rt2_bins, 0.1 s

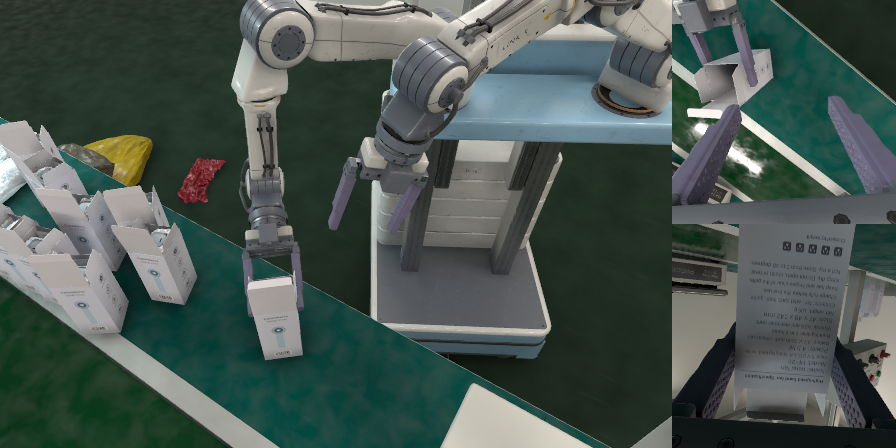R 693 -460 122, 96 19 -22, -19 98 0, 67. L 649 -320 283, 5 -27 -96, -18 94 -27, 80. Camera 1132 -330 819, -67 -4 -74, -5 100 -1

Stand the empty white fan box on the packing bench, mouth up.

0 128 128 127 128 128 128 47 128 128 128 128 128 128 0
